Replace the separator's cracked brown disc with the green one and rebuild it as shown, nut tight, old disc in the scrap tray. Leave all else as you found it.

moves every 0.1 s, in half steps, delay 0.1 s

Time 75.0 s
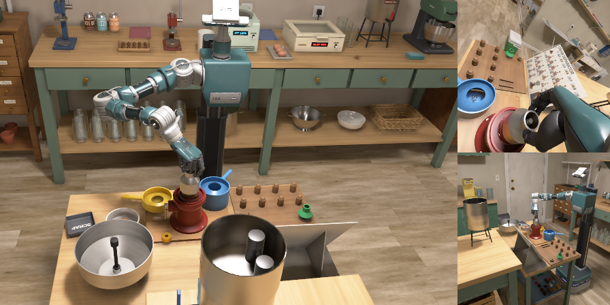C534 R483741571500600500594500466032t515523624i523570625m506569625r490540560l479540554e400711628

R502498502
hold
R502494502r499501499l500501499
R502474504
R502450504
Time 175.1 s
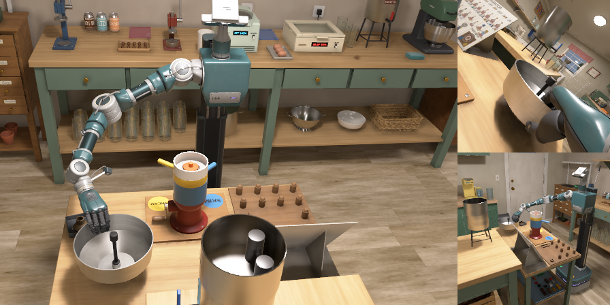C534 R413780530523592469556461427000t516538624i521552625m504550624r487552622l472564609e395721640

R502444502
R502416504
R504400504
R504390504
R504388502e488460501
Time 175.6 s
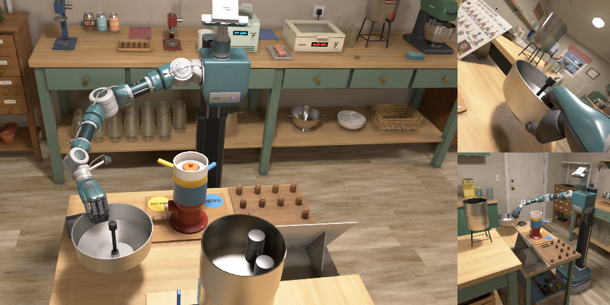C534 R413765530523592469556461426000t516537624i521552625m504550624r487552621l472564609e392715642

R502390502
R502388504
R502390504
R504388504
R509390509496498498500
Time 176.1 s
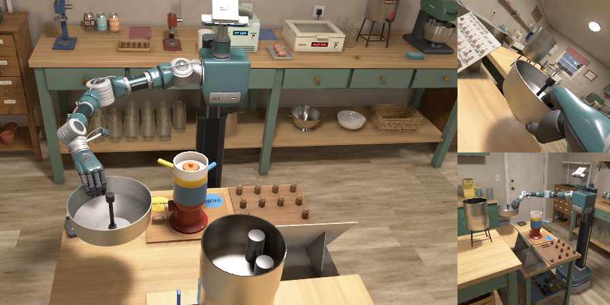C534 R413736530523592469556461426000t516537624i521552625m504550624r487552621l472564609e389705643

R515394515496494498500
R527404533496488498500
R542418550496482498500e493480509
R554442567496476498500e486482521
R564468576496472500500e485490529
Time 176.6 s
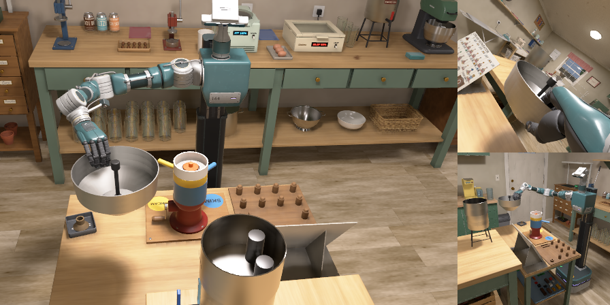C534 R419711536526592471561461431000t516538624i521552625m504550624r487551621l472564609e389700644

R567486580498470500500e485496535
R569494580498470498500e487492535
R569498582498470498500e487492535
R569498582498470498500e489492531
R569496580498470498500e492492527
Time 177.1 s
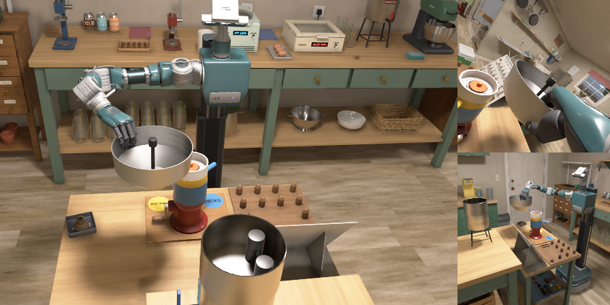C534 R436707557532592478578462450000t516538624i521552625m504550624r487552621l472564609e385697653

R569498580498470496500
R567498578498470496500i499492497l501499500
R562500572498472498500
R546504550498480498500
R526510528498490496500
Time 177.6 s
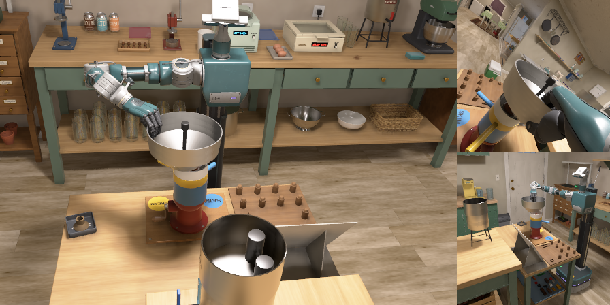C534 R453707578536592487588462472000t516538624i521553625m504550624r487552621l473564609e383695659

R511508513498496496500
hold
hold
R502496502500500496500
hold
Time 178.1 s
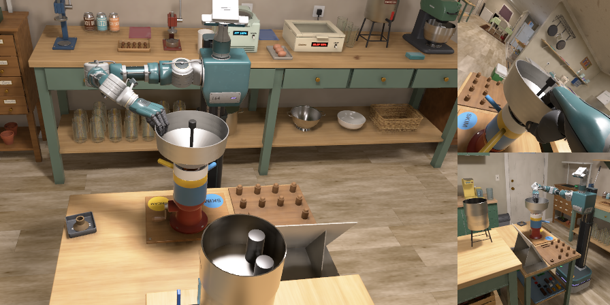C534 R456709582537592489589462477000t516538624i521553625m504550624r487552621l473563609e382695660

hold
R504496502499500494500
R504500500501500494500
R504506500
R504510502
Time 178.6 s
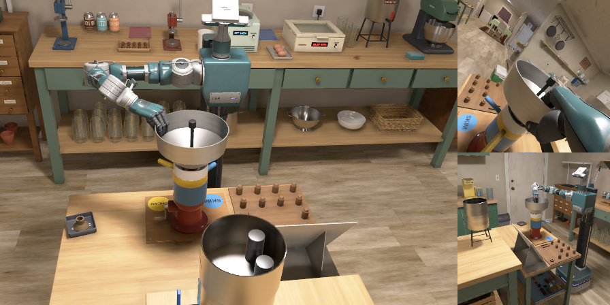C534 R457709582538592490589461476000t516538624i521553625m504550624r487552621l473563609e383695660

R502510504
R502508504
R502504502
hold
hold
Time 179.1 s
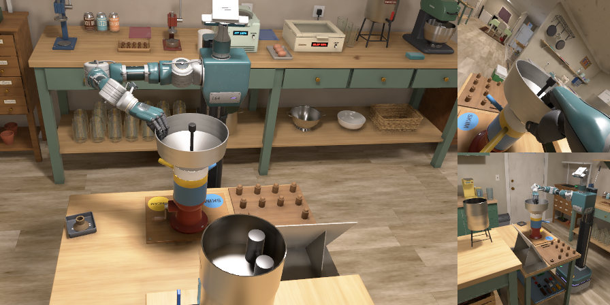C534 R457713582538592490589461476000t516538624i521553625m504550624r487552621l473563609e382695661

R504500502500500500500t500518493i499494498m500499500r501496498
Rt500506498i500498499r500499499
Rt500499500i500501500m500501500r500501500l500501500
Rt500499500l500502500
Rt500498500i500502500m500502500r500502500l500503500
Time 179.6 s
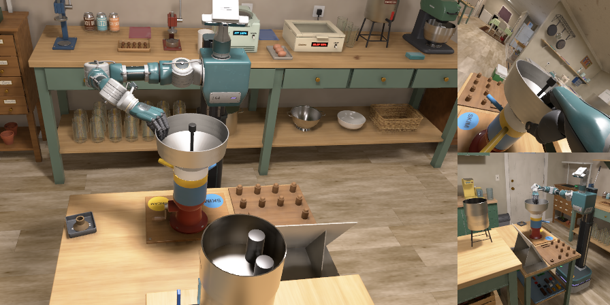C534 R457712582538592491589461476001t516536624i521554625m504551624r487553621l473564609e382695660

Rt500498500i500502500m500503500r500503500l500503500
Rt500495500i500507500m500508500r500508500l500505500
Rt500490500i500513500m500512501r499513501l500508500
Rt500493500i500512500m500511501r500510500
Ri500506500m500507501r500506500l500503500
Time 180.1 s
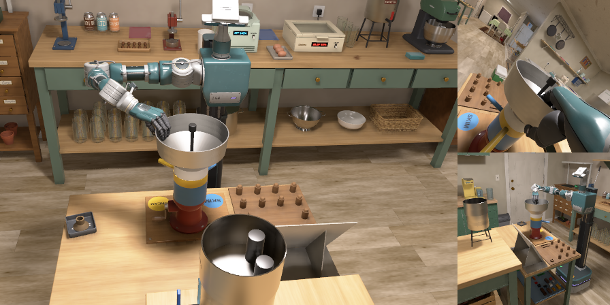C534 R457713582538592491589461476018t516529624i521564625m504561625r487563622l472571609e382695661

Rl500498500
Rl500496500
R502494502t499498500i500502500m500504500r500503500l500499500
R500478504t499498500
R498458504
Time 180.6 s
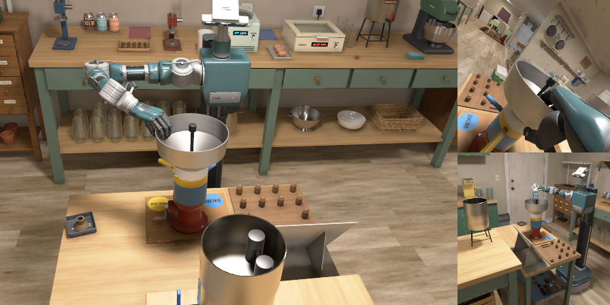C534 R457712582538592491589461476027t515526624i521568625m504567625r487568622l472571609e382695661

R497440506
R497430506t500497500i500503500m500503500r501503500l500503500
R495430508t500491500i500508500m500508500r501509500l500508500
R489434511t500486500i500513500m500513500r500513500l501511500
R467448527t500487500i500512500m500512500r500513500l501512500
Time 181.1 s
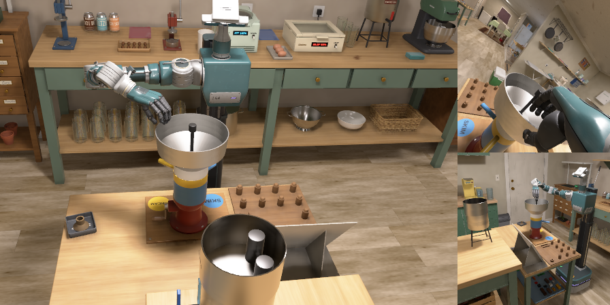C534 R455696583538592490589461476039t515520624i521574625m504574625r488575622l472577609e383695657

R446464547
R428474560l500504500
R426478562e485484573
R431480558
R435482551
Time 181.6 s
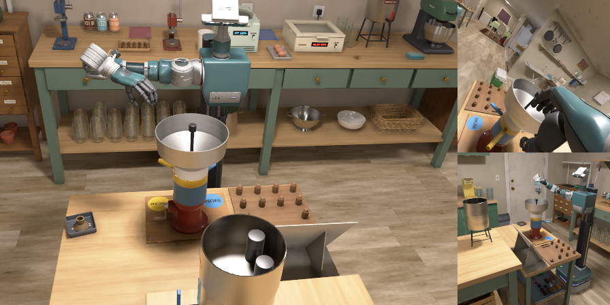C534 R438687595538592490589460476059t515509624i521584625m504584625r488585622l473587609e381691670

R450486540
R467488529
R487494515
R497498506
hold
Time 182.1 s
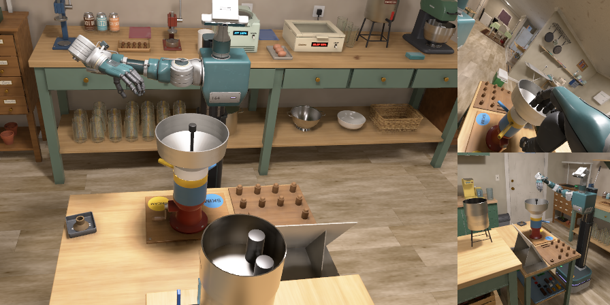C534 R428684603538592490589460476060t515509624i521584625m504584625r488585622l473587609e380690680

hold
hold
hold
R502500500
hold
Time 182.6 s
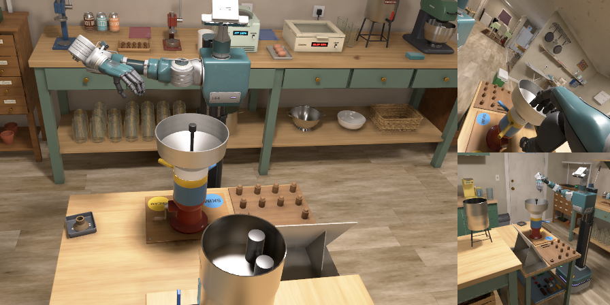C534 R428684603538592490589460476060t515509624i521584625m504584625r488585622l473587609e380690680

hold
hold
hold
hold
hold
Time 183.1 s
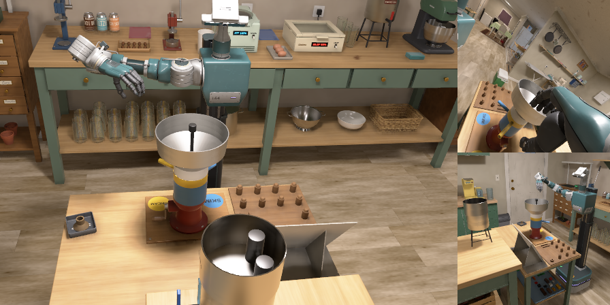C534 R428684603538592490589461476060t515509624i521584625m504584625r488585622l473587609e380690679

done
